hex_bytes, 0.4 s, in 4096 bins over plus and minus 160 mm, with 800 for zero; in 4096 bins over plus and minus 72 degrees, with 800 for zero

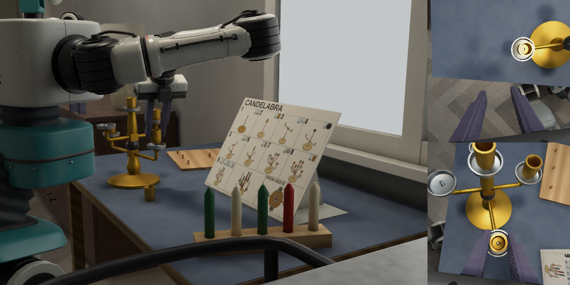R -161 233 1330, -17 90 40, 92 1 38, 29. L -419 193 1508, 0 100 0, 68 0 -74, 44. Base. Camera 401, 0 19 98, 100 0 0

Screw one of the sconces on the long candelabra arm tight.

7C8801871800800800FEA800800800800800800A7A800800800
